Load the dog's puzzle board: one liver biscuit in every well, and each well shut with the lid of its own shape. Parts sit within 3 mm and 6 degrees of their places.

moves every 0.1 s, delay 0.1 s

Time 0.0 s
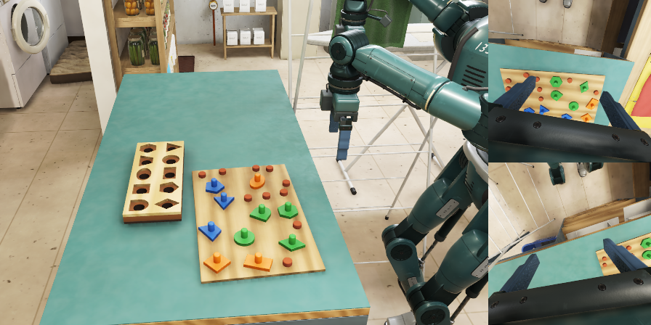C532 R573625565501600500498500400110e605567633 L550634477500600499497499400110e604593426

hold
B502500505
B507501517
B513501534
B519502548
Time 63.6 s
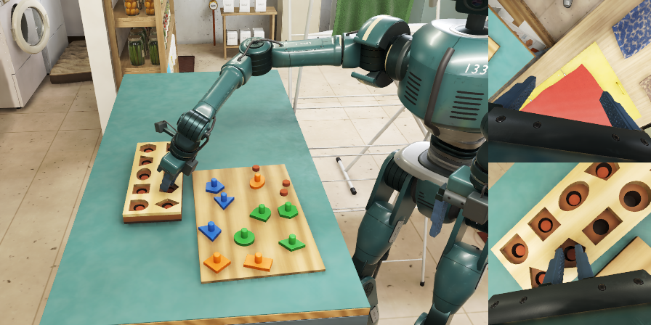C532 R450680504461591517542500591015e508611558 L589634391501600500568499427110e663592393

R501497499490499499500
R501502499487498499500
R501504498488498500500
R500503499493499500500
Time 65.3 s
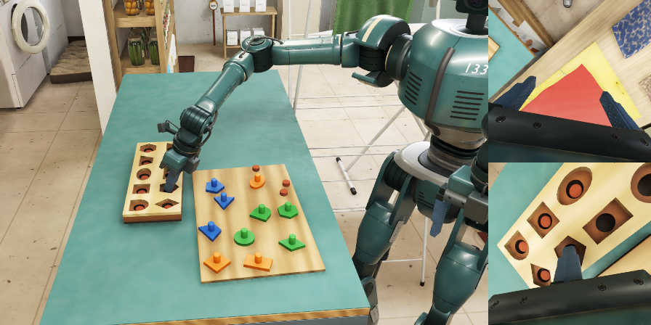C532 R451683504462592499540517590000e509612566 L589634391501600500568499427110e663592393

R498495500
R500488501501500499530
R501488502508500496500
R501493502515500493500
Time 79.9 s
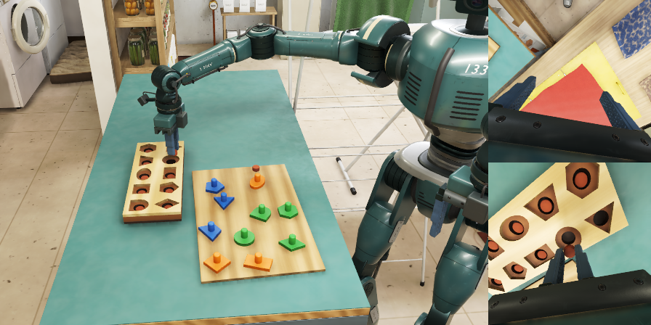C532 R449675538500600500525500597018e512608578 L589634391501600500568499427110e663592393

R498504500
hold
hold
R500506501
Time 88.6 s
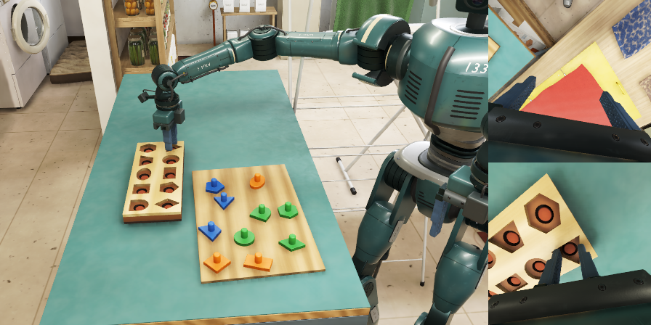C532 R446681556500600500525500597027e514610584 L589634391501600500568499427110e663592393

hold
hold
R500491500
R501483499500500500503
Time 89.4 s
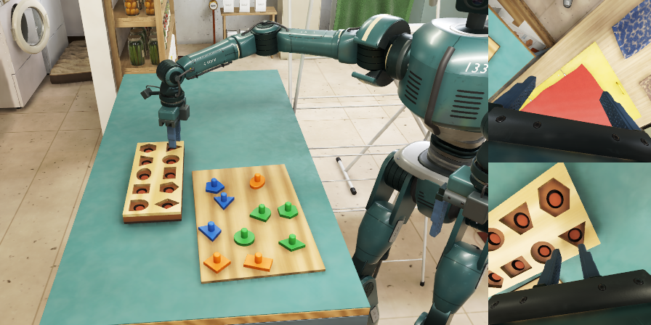C532 R451676550496600501516500599030e516608588 L589634391501600500568499427110e663592393

R534499461500480506500
R536500458500479506500
R537500457499479507500
R538500457498479507500e499497500
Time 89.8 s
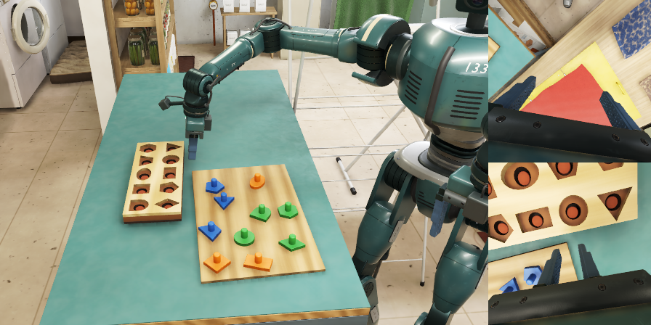C532 R466676533486599498485500599030e518608593 L589634391501600500568499427110e663592393

R538499457498479506500
R538499457497479506500
R539500457497478506500
R538500458496479506500
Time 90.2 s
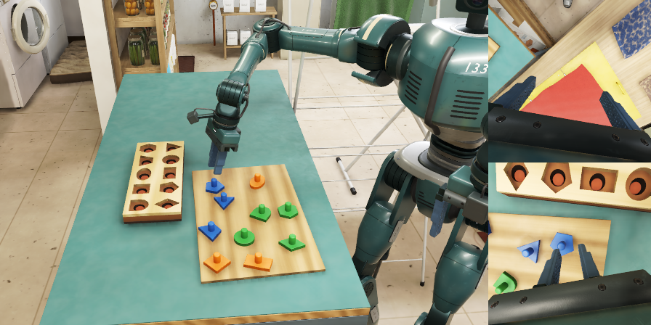C532 R483676514478597489454500589030e518607591 L589634391501600500568499427110e663592393

R539500457495479505500
R539500457495479505500e491501480
R536499460495480505500
R531499465496482504500
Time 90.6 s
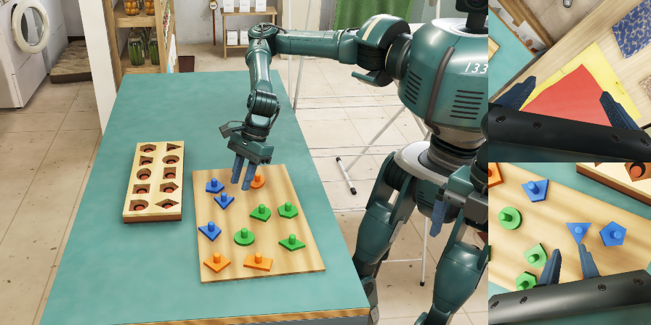C532 R500675495475593475428500570030e514609584 L589634391501600500568499427110e663592393

R526501472496486503500
R520502479497489502500
R513504487498492501500
R506505493498495500500
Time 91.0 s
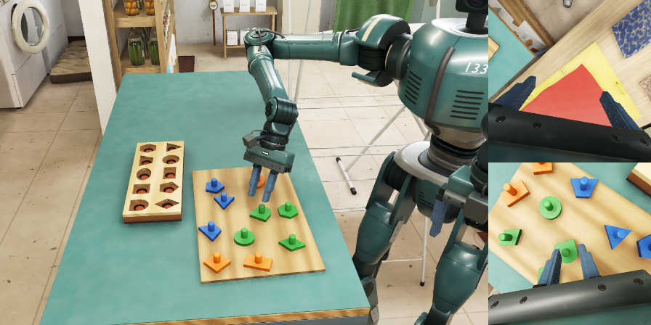C532 R511676484477591465416500554030e511611576 L589634391501600500568499427110e663592393

R501504498
hold
hold
hold
R501506500
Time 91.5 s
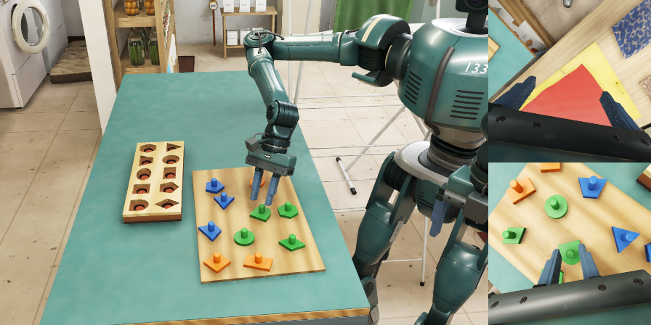C532 R511677483479591463414500551030e511611575 L589634391501600500568499427110e663592393

R501512500
R501513500
R501511500
R500507500
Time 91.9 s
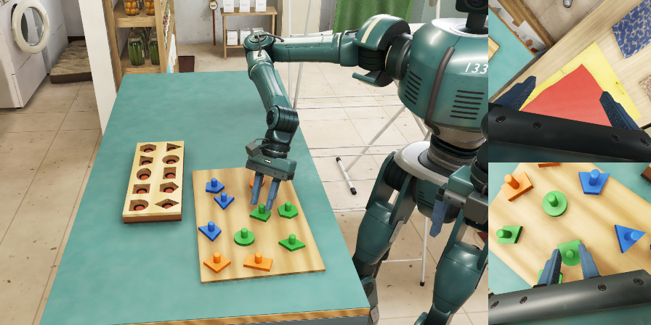C532 R512681483479591463414500551030e511613575 L589634391501600500568499427110e663592393

R500504500
R500502500
R500501500e499496498
R500500500500500500482e499496499
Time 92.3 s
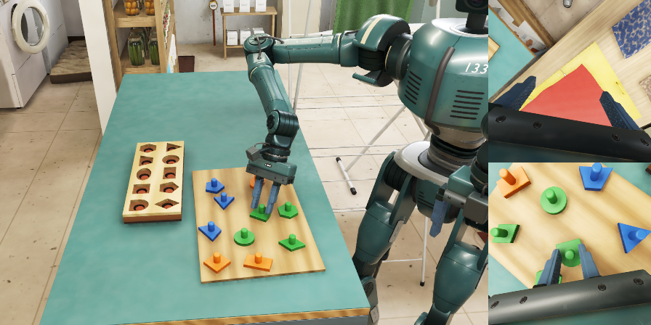C532 R512683483479591463414501551030e511614575 L589634391501600500568499427110e663592393

hold
hold
hold
hold
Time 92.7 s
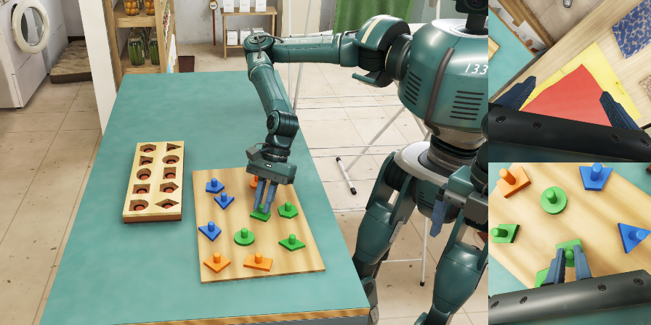C532 R512683483479591463414501551015e511613574 L589634391501600500568499427110e663592393

hold
R500500500501500500497
hold
hold
hold
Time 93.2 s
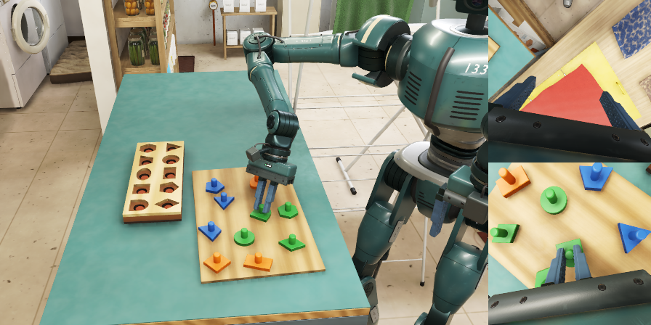C532 R512683483479591464414500551014e511613574 L589634391501600500568499427110e663592393

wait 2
R499490500
R496480500500501501500
R484475500499505500500
R469476500499510500500
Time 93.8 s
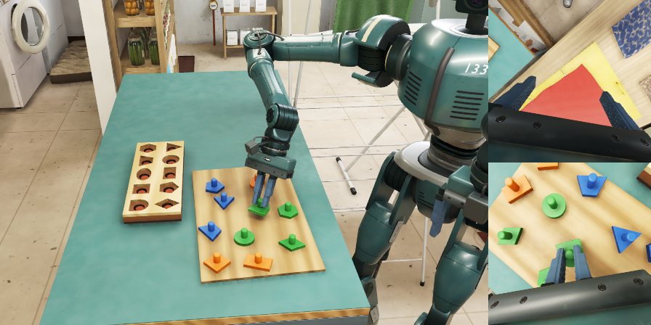C532 R510678483477591464415500553014e511611575 L589634391501600500568499427110e663592393

R455485501500516500500
R446494502500519500500
R442498501500521500500
R442499501500521500500e496498484
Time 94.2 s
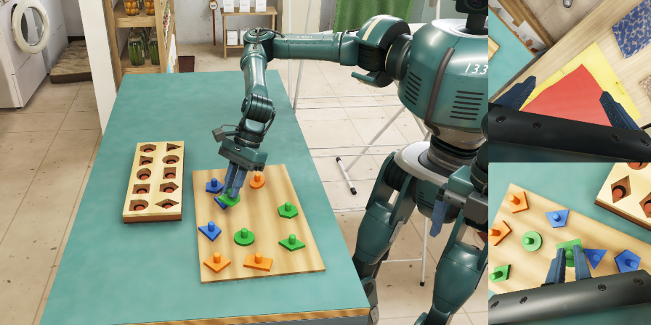C532 R489672483469591470431500572014e511609574 L589634391501600500568499427110e663592393

R442500502500521500500e496499481
R443500502500521500500e496501477
R444501501500521501500e496500472
R444500501500521501500e497502468
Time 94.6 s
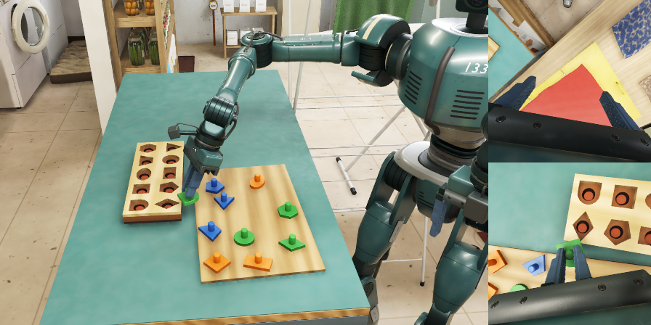C532 R463672484462591482458500591014e509609566 L589634391501600500568499427110e663592393

R447500501500519501500e498504464
R453501501500517500500
R461502501500515501500
R471504501500511501500
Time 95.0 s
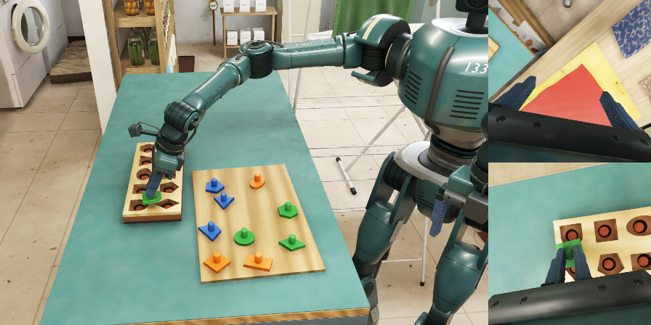C532 R441672485459591493485501599014e508610550 L589634391501600500568499427110e663592393

R483505500500507501500
R492505500500504501500
R497504500
hold
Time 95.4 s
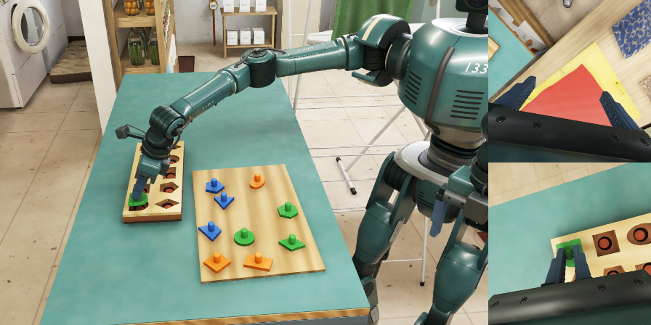C532 R434674485458591497495501600014e509612540 L589634391501600500568499427110e663592393

hold
hold
R500504500
R500509500
R500510500
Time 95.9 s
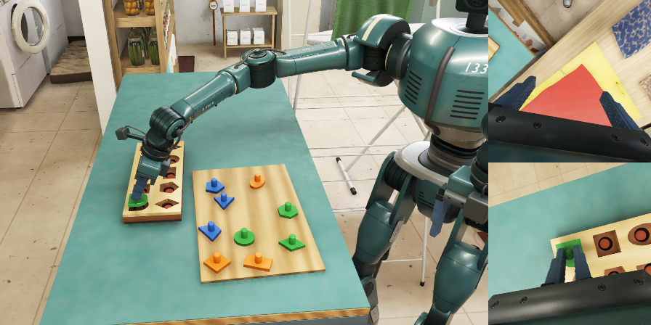C532 R434675485457590497494500600014e509613540 L589634391501600500568499427110e663592393

R500507500500501500500
R500505500
R500505500
hold
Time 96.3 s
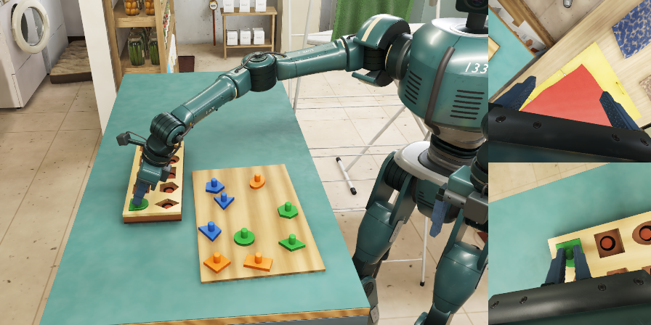C532 R434678485457590498495500600014e509615539 L589634391501600500568499427110e663592393

hold
hold
R500500500501500500507
R500498500501500500515
R500491500500501500500
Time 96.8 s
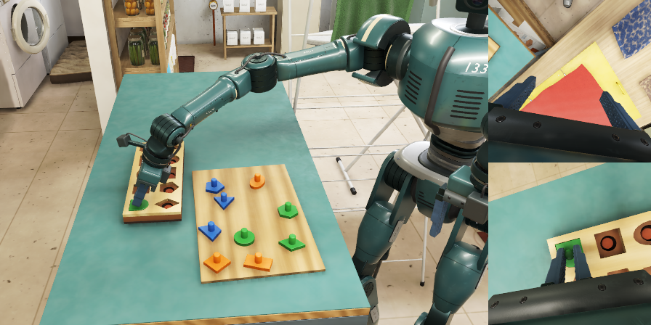C532 R434679485457590498495500600016e509615538 L589634391501600500568499427110e663592393

R502483499500502499500
R511482490500504498500
R523485480500506497500
R532492472500508497500
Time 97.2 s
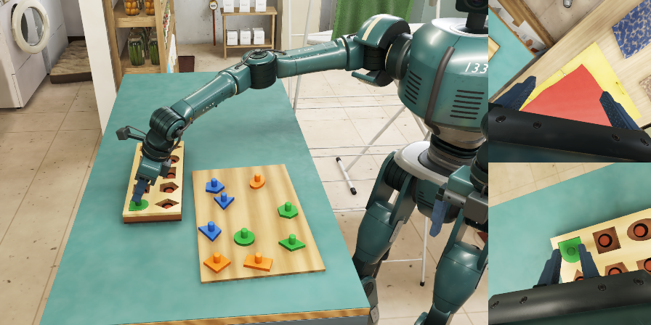C532 R436673483459591500499500600029e509612538 L589634391501600500568499427110e663592393

R537497468500508497500
R540500467500508496500
R541501466499509496500
R541501466499509496500
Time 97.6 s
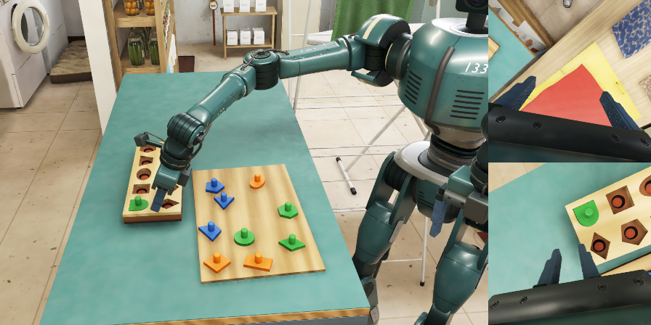C532 R452671470464593504511500599029e511611531 L589634391501600500568499427110e663592393

R541501466500508496500
R540500467499508497500
R540501467499508497500
R536503470499508496500
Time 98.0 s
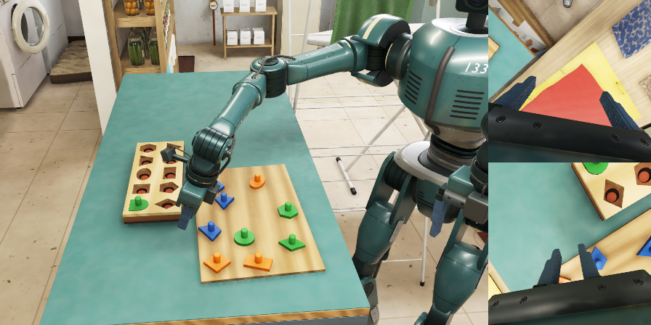C532 R470671454469595507524500597029e515611520 L589634391501600500568499427110e663592393

R533505472499507496500
R525510479500505498500
R517513486500504499500
R509512493
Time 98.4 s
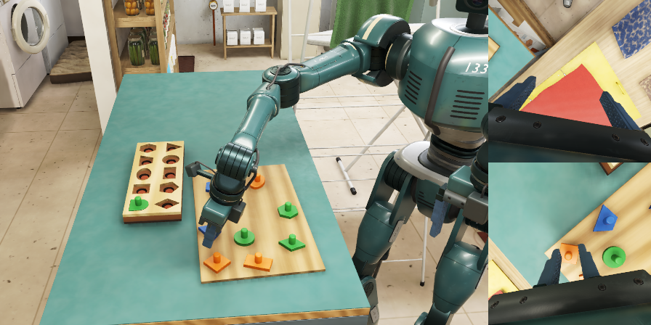C532 R484673443475596509534500594029e522613508 L589634391501600500568499427110e663592393

R503509498
R500506500
R500502500
hold
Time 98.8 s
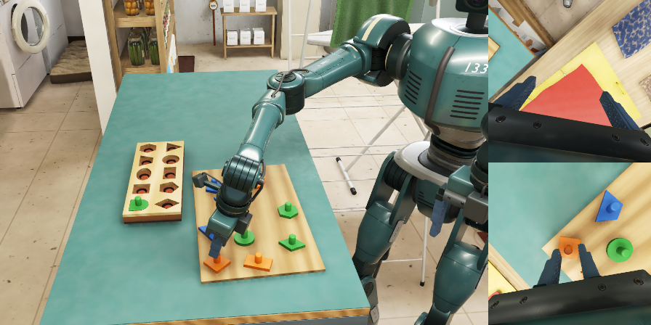C532 R486678441475596510536500593029e524615506 L589634391501600500568499427110e663592393

hold
R498505499
R496511498
R497512499
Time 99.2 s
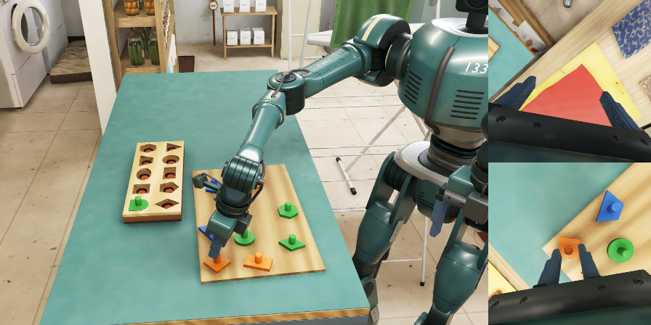C532 R486678441475596510535500593029e525615505 L589634391501600500568499427110e663592393

R499510500
R500507500
R500504500
R500502500
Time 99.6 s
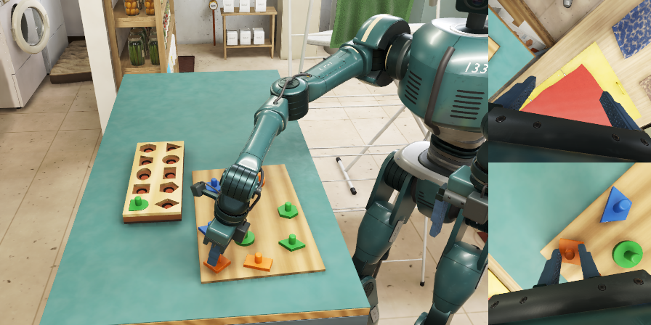C532 R485683440475596510536500593029e526617504 L589634391501600500568499427110e663592393

hold
R500500500499500500482
hold
hold
